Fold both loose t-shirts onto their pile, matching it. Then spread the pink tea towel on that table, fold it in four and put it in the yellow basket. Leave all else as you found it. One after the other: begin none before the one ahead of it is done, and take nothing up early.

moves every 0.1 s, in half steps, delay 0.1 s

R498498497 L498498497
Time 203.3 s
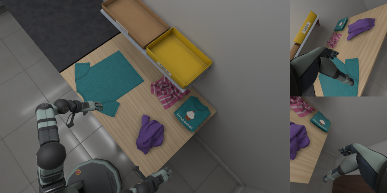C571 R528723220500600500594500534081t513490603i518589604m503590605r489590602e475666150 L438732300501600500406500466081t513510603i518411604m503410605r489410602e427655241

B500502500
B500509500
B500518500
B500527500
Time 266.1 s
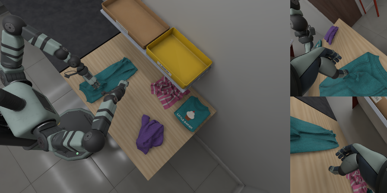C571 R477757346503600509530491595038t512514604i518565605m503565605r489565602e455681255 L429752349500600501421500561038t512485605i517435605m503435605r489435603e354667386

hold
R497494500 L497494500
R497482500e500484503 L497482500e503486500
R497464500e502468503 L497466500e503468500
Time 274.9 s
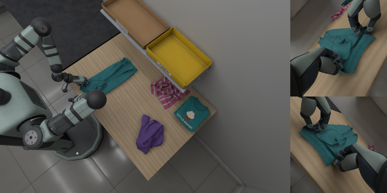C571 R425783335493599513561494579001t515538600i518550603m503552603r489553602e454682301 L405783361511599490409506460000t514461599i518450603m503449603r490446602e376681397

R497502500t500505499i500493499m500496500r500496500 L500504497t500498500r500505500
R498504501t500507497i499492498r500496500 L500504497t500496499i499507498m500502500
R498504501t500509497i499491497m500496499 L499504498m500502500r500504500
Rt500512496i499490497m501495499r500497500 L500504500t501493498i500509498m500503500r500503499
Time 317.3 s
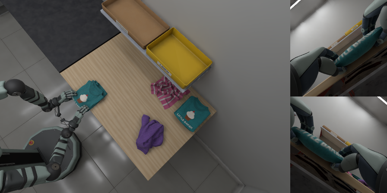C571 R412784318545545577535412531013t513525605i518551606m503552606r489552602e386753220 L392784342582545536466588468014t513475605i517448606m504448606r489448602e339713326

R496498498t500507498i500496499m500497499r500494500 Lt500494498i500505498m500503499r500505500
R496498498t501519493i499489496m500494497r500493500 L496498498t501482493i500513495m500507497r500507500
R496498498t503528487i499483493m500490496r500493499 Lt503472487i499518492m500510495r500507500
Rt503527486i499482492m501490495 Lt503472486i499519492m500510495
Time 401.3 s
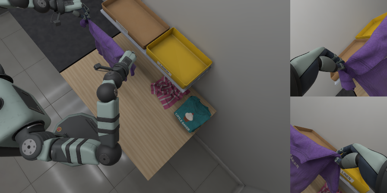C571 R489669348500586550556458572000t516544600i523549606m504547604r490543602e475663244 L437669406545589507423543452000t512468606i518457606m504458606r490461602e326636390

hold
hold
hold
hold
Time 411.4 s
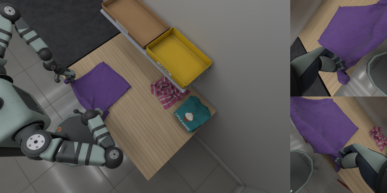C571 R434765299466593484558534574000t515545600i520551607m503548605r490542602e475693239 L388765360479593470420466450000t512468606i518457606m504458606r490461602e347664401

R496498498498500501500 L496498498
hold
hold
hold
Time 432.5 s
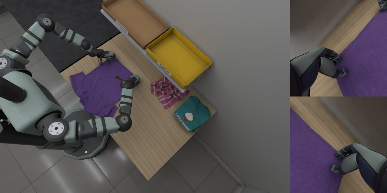C571 R496783371492599512570497571030t512519604i518561605m503561605r490561602e483713281 L454783415511599491421504439031t513483605i518440605m503439605r490439602e376689410

R523504513m500501501 L525504519498502501500
R520504512500502500500t500500501 L522504518500502500500
R519504511 L520504515500502500500t500499499
R516504508500502500500 L516504513500502500500m500498501
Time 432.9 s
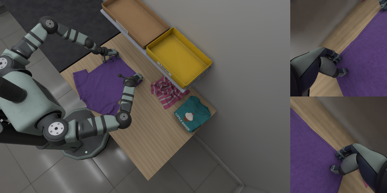C571 R501783374492599513571496570030t513517604i518561605m503560605r490561602e482713284 L459783419511599491420503440030t513482605i518440605m503439605r490439602e379690408

R512506506 L513504510
R508506504m500502501 L508504507
Lm501497501r500499500
hold
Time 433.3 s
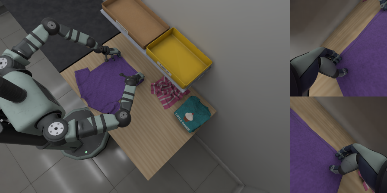C571 R502783375492599513571496570031t513517605i518561605m503560605r490561602e482712286 L460783420511599491420504440030t513482604i518440605m504439605r490439602e380691408

Rm500503501
Rt499502500 Lt499500500
R499498498 L498494497
R498482497 L498480497498502501500r500499499
R496464495500498500500t500501500i500501500m499503501r500501500 L496462495t500501500i500499500m499497500r500499500
R492448493499494498500t500499500m500501500 L493448495500504500500m499500499
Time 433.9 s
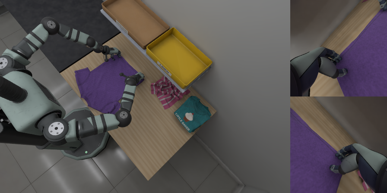C571 R502780375492599513571497570031t512519605i518561605m503563606r490561602e483710285 L460779420511599490419503441031t512482604i518439605m504437606r490438602e379688408

R486442486499486498500t501498500m500499499r500501500 L491442492503508500500t500502500i500498500m500501499
R481444479499474498500e510480474 L496446488504516502500i500499500
R476452470498466497500t500498500i500501500r500501500e511478463 L500454484504520502500i500499500
R470458465498464497500e510478458 L505458483504522502500
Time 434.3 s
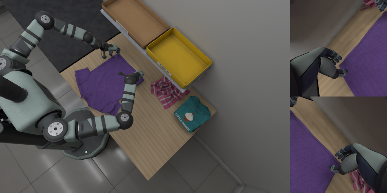C571 R498768371492599510558497582033t513517605i518562605m503562605r490563602e485704278 L460768417509599492414504450033t512484604i518438605m504437605r489437602e376680408

R465462459498464497500m500501500r500501500 L506462482504522502500i500499500r500499500
R461464454499464496500t500499500 L507466479504522502500
R461466451499462496500i500501500r500501500 L507468477504522502500t501501500m500499500
R461468451498462497500 L510468477504522502500
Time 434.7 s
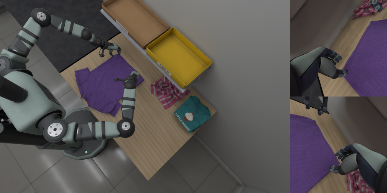C571 R492761362493599507537496593034t512516605i518563605m503563605r489563602e487700267 L461761414506600493407504463034t512484604i518437605m504437605r489437602e376674407

R464468455498462497500 L511470478504520502500
R466468461498464497500 L509470483504520502500
R469468464499464498500 L508472484503520500500
R471468467499464498500 L508470484504518499500
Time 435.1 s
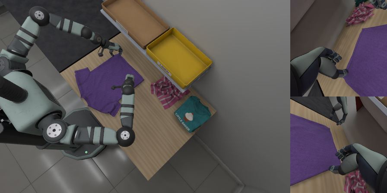C571 R484755353494600504509497600035t512516605i518564605m503563605r489564602e486695259 L464754410504600495402503478035t513484604i518437605m504436605r489437602e377670405

R471468467500462497500e498490478 L508472484504518499500
R471470467502462499500e495492481 L508472484503518500500
R473472466502464499500e498494481 L508472484503518500500
R474470467500464497500 L508472484503518500500e506496495
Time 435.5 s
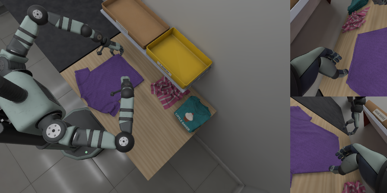C571 R479748346494600503481496598035t512516605i518564605m503563605r489564602e486693253 L466749406503600498400503492035t513485604i518437605m504436605r489437602e377667403

R472472468500464497500 L509474485504518499500
R472474468499462498500 L507478487504518499500
R474472470499462498500 L509474485503518498500
R474474470500464497500 L508478484503518500500
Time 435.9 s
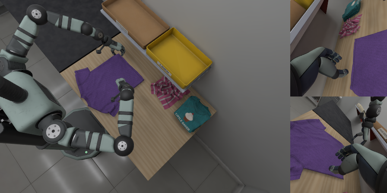C571 R473742339495600502455496589035t512516605i518564605m503563605r489564602e485690251 L468743403504600500400504506035t513485604i518437605m504436605r489437602e378665402

R474474470502464499500 L508478484503518500500
R476476470500464500500 L508478484503516500500
R479478473500464497500 L509480485503516498500
R479480476500468497500 L508484488503516498500
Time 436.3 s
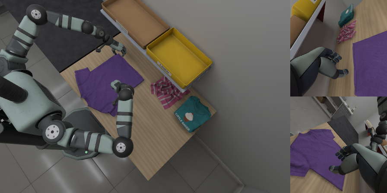C571 R468737332496600502432496573035t512516605i518564605m503563605r489564602e485687250 L471739400504600502402503519035t513485604i518437605m504436605r489437602e380664400

R479484481499474498500 L505488491503514500500
R486488486500480500500 L504490492501510502500
R491492492500486500500 L501494494500506500500
R495496497
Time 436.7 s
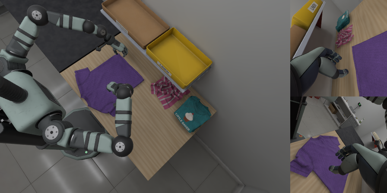C571 R465734329497600502420496560035t512516605i518564605m503563605r489564602e485685251 L472736398504600503404503528035t513485604i518437605m504436605r489437602e381663399

L497498500
hold
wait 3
R496500501
L496498501
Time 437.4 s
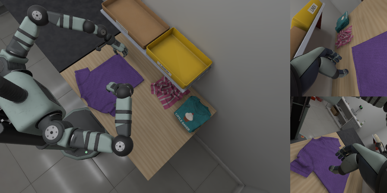C571 R465734329497600501419496559035t512516605i518564605m503563605r489564602e485685251 L472736398504600503404503528035t513485604i518437605m504436605r489437602e381663399

hold
hold
hold
R498504497 L480500501500502500500
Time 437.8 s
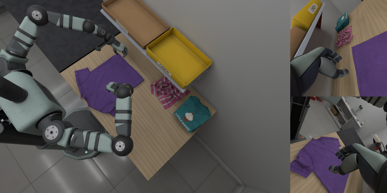C571 R465734329497600501419496559035t512516605i518564605m503563605r489564602e485685252 L472736398504600503404503528035t513485604i518437605m504436605r489437602e381663399

R497512492500502500500i500499500m500499500r500499500 L461500503500504500500
R496520488 L444502506500506500500m500501500
R494524487502504499500t500501500i500498500m500498500r500498500 L429506508500506500500t500499500i500501500m500502500r500501500
R496530485502504499500t500504500 L417510508498508501500t500496500i500502500m500501500
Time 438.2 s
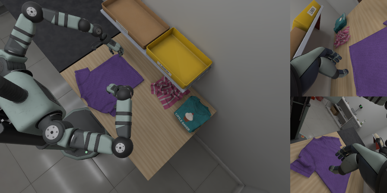C571 R465738327497600502420496560034t512516605i518562605m503562605r489563602e484687249 L462737399504600503405503532035t513484604i518437605m504437605r489437602e372660403

R498534481500504500500t501509498i500496499m500498499r500498500 L411514507497510500500t500499500i500501500m500501500r500502500
R498534481500504500500t500502500i500499500m500499500 L413518506497512500500t500498500i500501500m500501500
R496536482500506500500i500499500m500498500r500498500 L414522504498510501500t500493499i500504499m500503499r500502500
R496538482t500501500m500499500 L418524499498510501500t499500500i500501500m499500500
